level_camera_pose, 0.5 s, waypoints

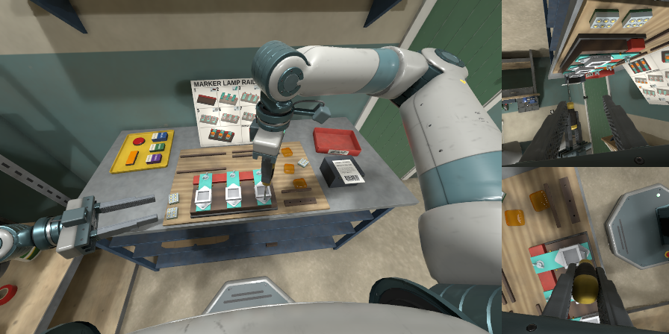R 47 358 289, 1 100 2, -31 3 -95, 29. L -271 419 214, 86 26 43, -45 0 90, 54. Base. Camera 574, 0 75 66, 100 0 0
R512590322501600502469503405029 L432605303586526543455500590054 B500500500

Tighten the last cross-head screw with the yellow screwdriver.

R511591322503600501408503462020
